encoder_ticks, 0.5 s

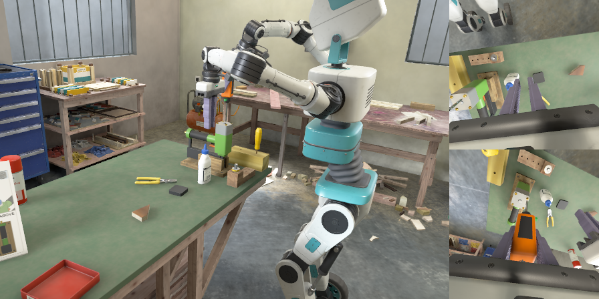R joints 131 -3 -102 76 110 -78 67, 491 96 1150, 41 7 -91, -17 99 0, 42. L joints 126 52 -117 101 -69 89 -139, 453 283 1037, 0 0 -100, 4 100 0, 19. Torso joints 357. Base. Camera -213 1430 1429, 43 -83 -35, -88 -48 5
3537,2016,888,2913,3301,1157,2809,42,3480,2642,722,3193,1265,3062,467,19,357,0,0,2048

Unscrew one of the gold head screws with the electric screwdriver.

3500,1992,859,2817,3295,1168,2734,32,3480,2643,721,3196,1264,3060,469,19,358,0,0,2048
